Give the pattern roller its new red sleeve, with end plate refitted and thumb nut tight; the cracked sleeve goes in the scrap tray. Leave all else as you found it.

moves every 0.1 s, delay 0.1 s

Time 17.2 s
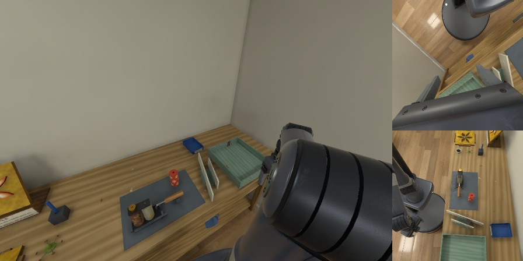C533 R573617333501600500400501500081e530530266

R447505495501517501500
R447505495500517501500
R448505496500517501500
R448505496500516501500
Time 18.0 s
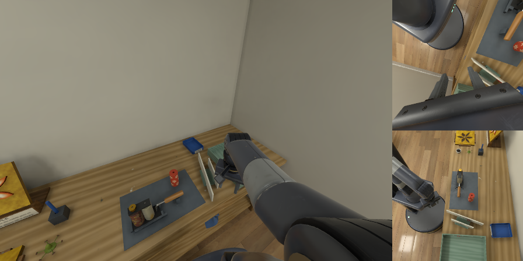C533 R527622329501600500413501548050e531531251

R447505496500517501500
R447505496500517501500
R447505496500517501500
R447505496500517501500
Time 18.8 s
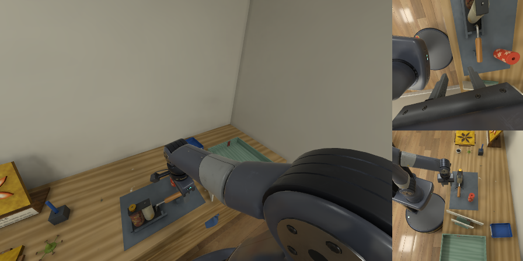C533 R481627325501600501447500585050e530530267

R447506496500517502500
R447507496499517501500
R447507496499517501500
R447508497500517501500
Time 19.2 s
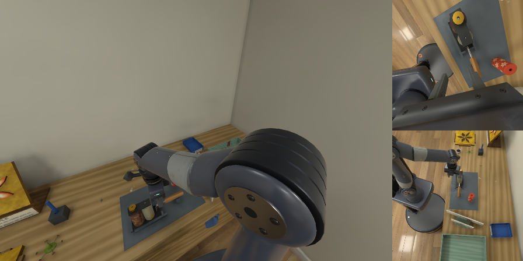C533 R458630323501600500471500596050e517532276

R448509496500517501500
R451510496500517500500
R458509497500516500500
R466507498500516501500
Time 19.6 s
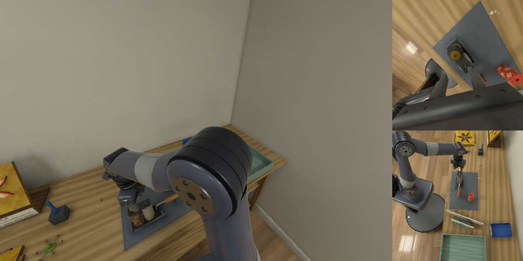C533 R437634321501600500495500600050e502536283

R477505499500516501500
R488502499500510501500
hold
hold
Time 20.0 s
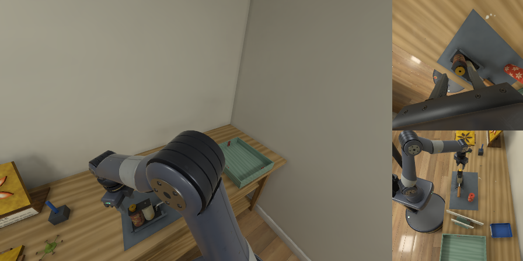C533 R430635321500600500510500599050e496538285

hold
R501500500
hold
R502500500
R502499500
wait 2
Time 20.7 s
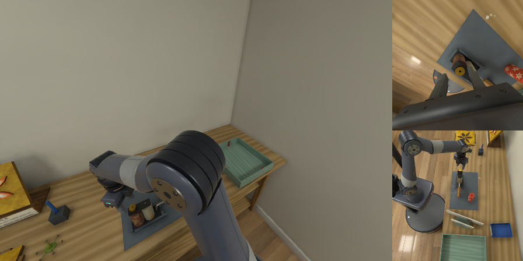C533 R431635321500600500510500599050e497538284

hold
R504506501500506500490
R507513502500512500500
R508518502500512500500
R506519502500508500500
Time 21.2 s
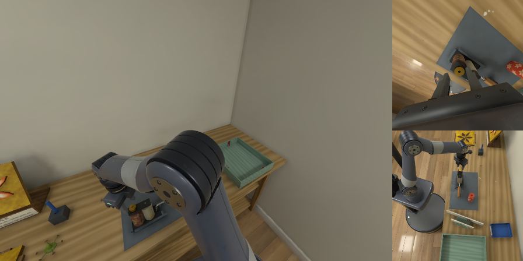C533 R432639322500600500521500598040e496539285

R503516501500504501500
R502511500
R502505499500501500500
R501501500
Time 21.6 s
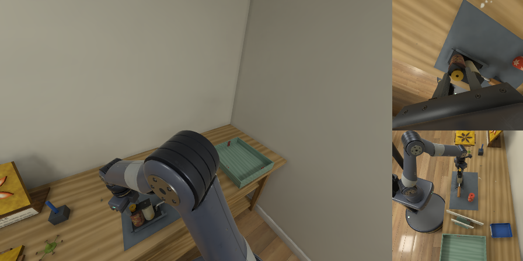C533 R433646322500600500526500596040e495540286

hold
R501500500500499500474
hold
hold
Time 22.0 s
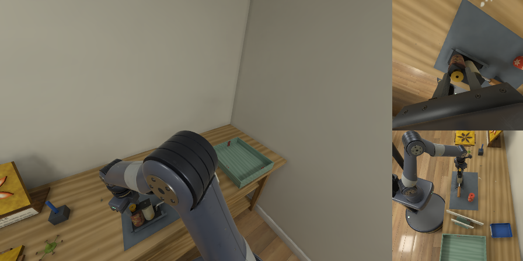C533 R433646322500600500526500596031e495540287

hold
hold
hold
R501499500500476500500
R501499500500451500500
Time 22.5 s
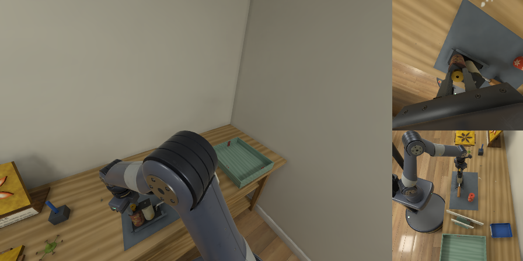C533 R433646322500600500513500599026e495540287

R501499500500442501500
R501499500500441501500
R501499500500440500500
R501499500500440500500
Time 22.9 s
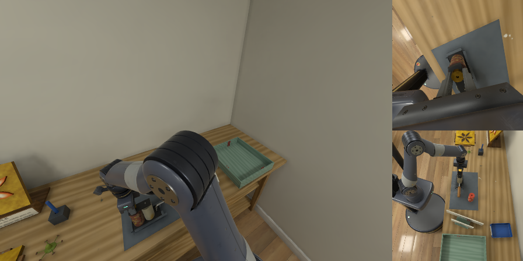C533 R433646322500600500441500581026e495540286

R501499500500440500500
R501499500500440500500
R501499500500441500500
R501499500500440500500
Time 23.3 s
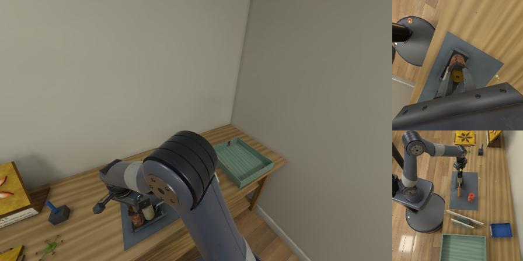C533 R433646322500600500400500504026e495540286

R501499500500441500500
R501499500500441500500
R502499500500441500500
R502499500500441500500
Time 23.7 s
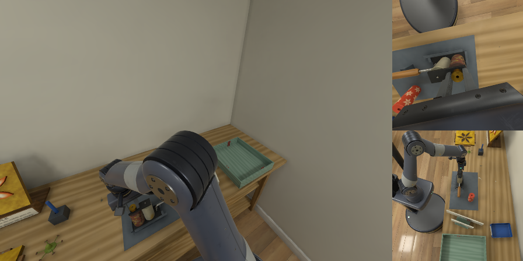C533 R433646322500600500434500425026e495540286

R501499500500439500500
R501499500500440500500
R501499500500441500500
R501499500500441500500
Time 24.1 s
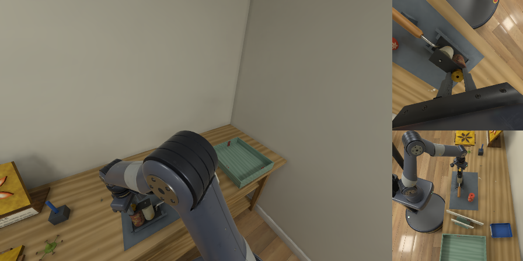C533 R433646322500600500517500401026e495540287

R501499500501440500500
R502499500501440500500
R502499500500441500500
R502499500500440500500
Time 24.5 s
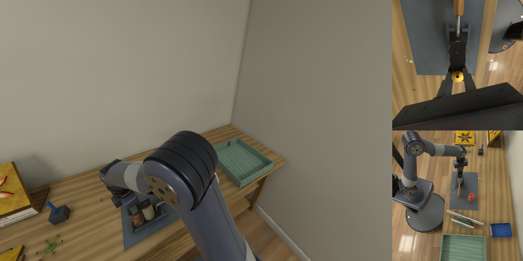C533 R433646322500600500587500451026e495540286

R501499500500441500500
R501499500501441500500
R501499500501440500500
R501499500500444500500
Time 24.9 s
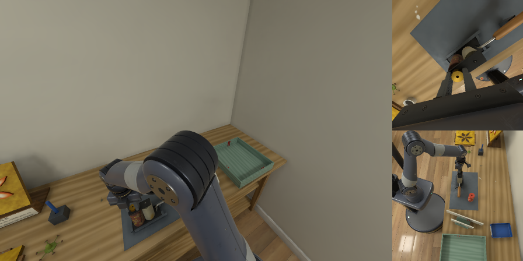C533 R433646322500600500593500537026e495540286

R501499500500463500500
R501499500500483500500
R501499500500495500500
hold
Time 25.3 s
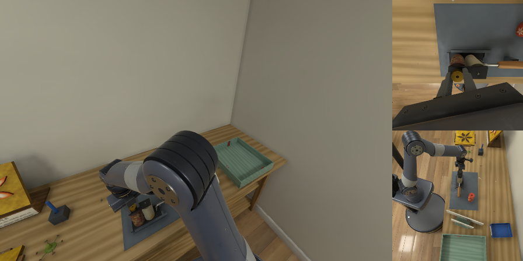C533 R433646322500600500567500575026e495540286

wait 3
R501498500
hold
hold
R501498500500500500512
hold
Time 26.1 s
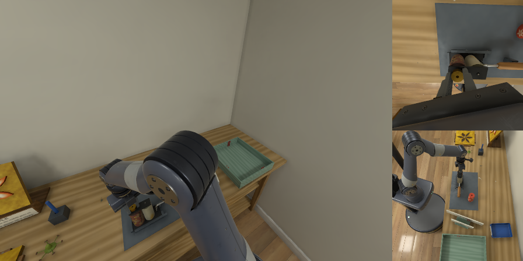C533 R433645322500600500567500575030e495540286

hold
hold
R501500499500513500500
R502500499500537500500
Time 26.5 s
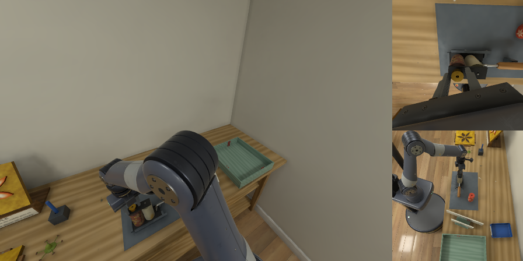C533 R433645322500600500572500569038e495540286

R502500500500553500500
R501499500500559500500
R501499500500560500500
R501499500500560500500
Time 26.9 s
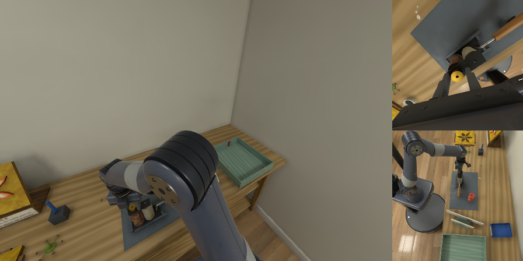C533 R433645322500600500600500493038e495540286

R501499500500559500500
R501500500500559500500
R501500500500560500500
R501499500500560500500
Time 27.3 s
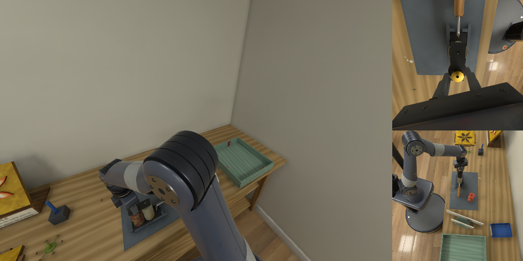C533 R433645322500600500549500413038e495540286

R501499499500559500500
R501499499500560500500
R502499500500561500500
R502499500500560500500
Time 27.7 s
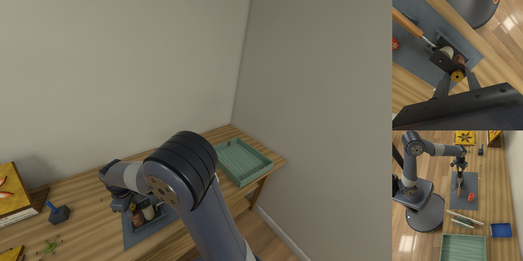C533 R433645322501600500473500404038e495540286

R501500500500560501500
R501500500500559501500
R501499500499560500500
R501499500499560500500
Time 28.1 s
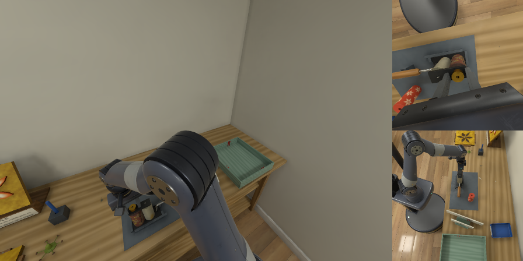C533 R433645322500600500408500461038e495540286

R501499500500559500500
R502499500500560500500
R501499500500560500500
R501500500500560500500
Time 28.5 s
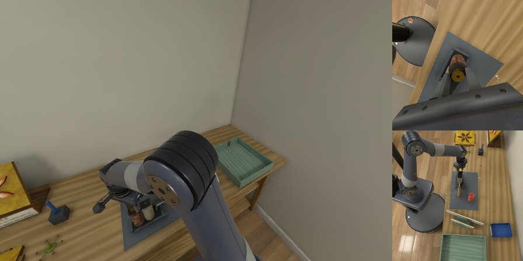C533 R433645322500600500412500548038e495540286

R501500499500555500500
R501499499500550500500
R501499500500537500476
R501499500500518500500
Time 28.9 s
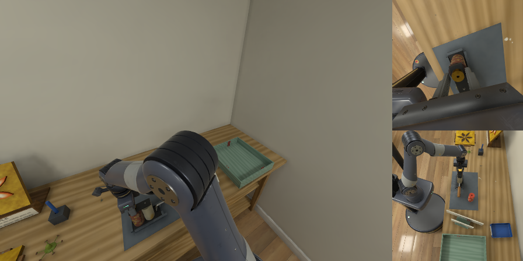C533 R433645322500600500465500594033e495540286

hold
hold
hold
hold
R501499500500487500500
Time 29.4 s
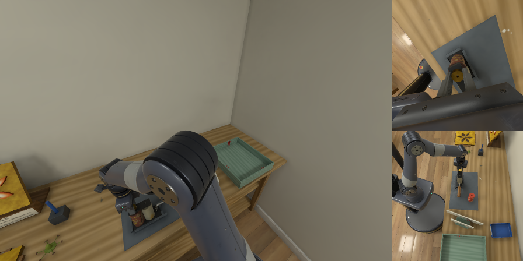C533 R433645322500600500469500595026e495540286

R501499500500463500500
R501499500500447501500
R501499500500442501500
R501499500500440501500
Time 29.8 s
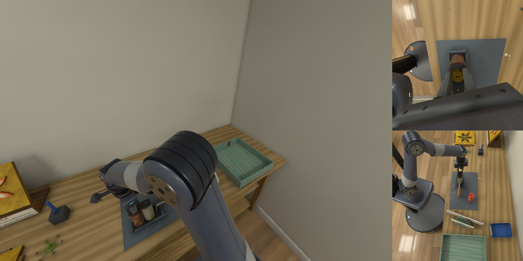C533 R433645322500600499415501553026e495540286

R501499500501441501500
R501499500500441501500
R501499500500440500500
R501500500500440500500
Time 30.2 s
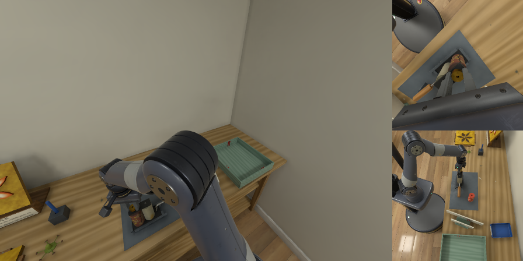C533 R433645322500600500405500467026e495540286

R502499500500441501500
R502499500500441501500
R501500500500441500500
R501500500500440500500
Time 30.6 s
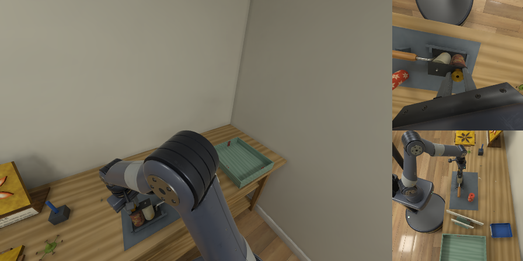C533 R433645322500600500465500406026e495540286

R501499500500439500500
R502499500500440500500
R501499500500441500500
R501500500500440500500
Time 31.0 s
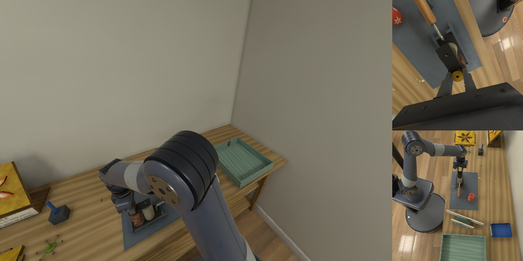C533 R433645322500600500560500420026e495540286

R501500500500439500500
R502499500500440500500
R502499500500441500500
R501499500500441500500
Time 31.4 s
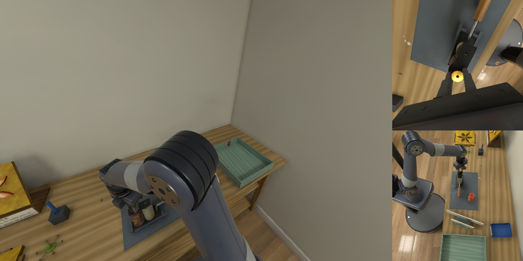C533 R433645322500600500599500486026e495540286

R501500500500440500500
R501499500500443500500
R501499500500449500500
R501499500500463500500
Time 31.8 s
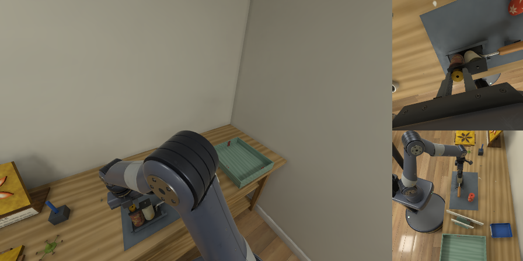C533 R433645322500600500577500564026e495540286

R501499500500483500500
hold
hold
R501499500500500500512
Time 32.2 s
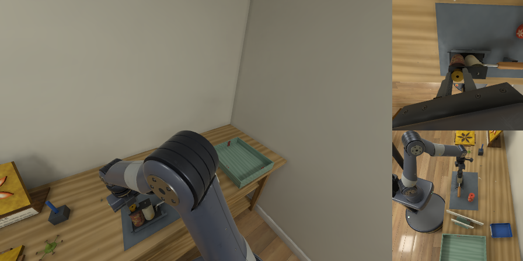C533 R433645322500600500566500575026e495540286

hold
hold
hold
R501500500500504500500
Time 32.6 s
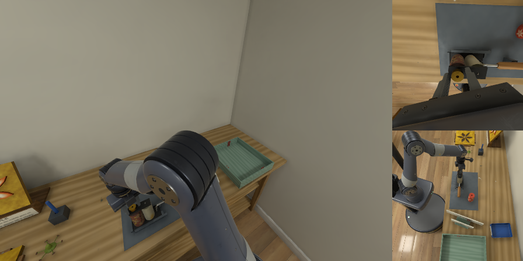C533 R433645322500600500566500575038e495540286

R501500500500525500500
R502499500500547500500
R502499500500558500500
R501499500500559500500
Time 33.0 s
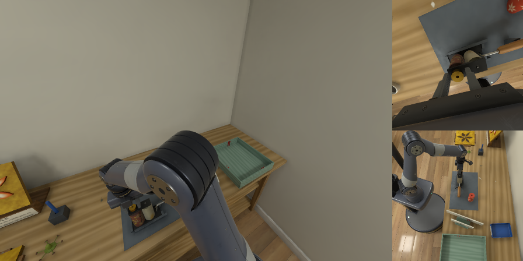C533 R433645322500600500599500515038e495540286

R501500500500559500500
R501500499500559500500
R501499499500560500500
R501499500500560500500
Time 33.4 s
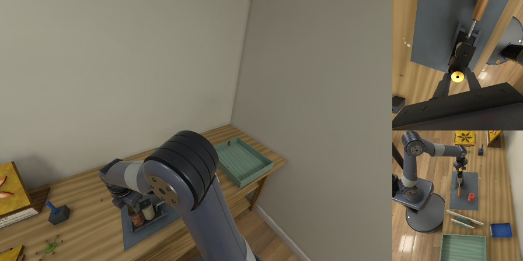C533 R433645322500600500581500441038e495540286

R501499500500559500500
R501500500500559500500
R501499500500560500500
R501499500500560500500
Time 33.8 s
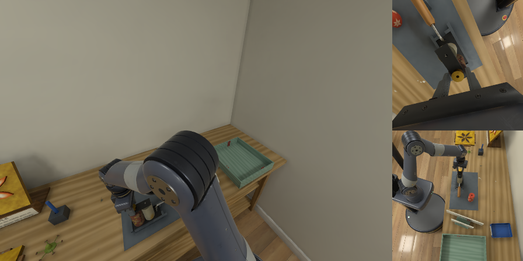C533 R433645322500600500494500400038e495540286

R501499500500559500500
R502500500500559500500
R502500500500560500500
R501499500500559501500
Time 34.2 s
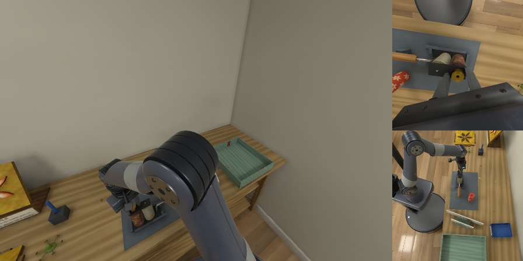C533 R433645322501600500426501432038e495540286

R501499500500560501500
R501499499499561500500
R501499499499560500500
R501500500500558500500
